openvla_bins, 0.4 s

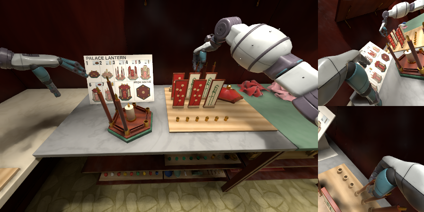R 253 -249 708, -1 78 62, -36 -58 73, 1, tips 21 41 153, 24 72 155, 9 54 84. L -408 -105 492, 24 57 79, -65 70 -31, 119, tips 22 14 152, 30 -130 154, 6 -130 154. Base. Head -1 39. Camera 432, 0 -78 -63

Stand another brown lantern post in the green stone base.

124 94 98 128 128 128 0 128 128 128 128 128 128 128 128 126 128 128 128 128 128 128 255 128 128 128 128 128 128 128 128 128 128 128 128 128 128
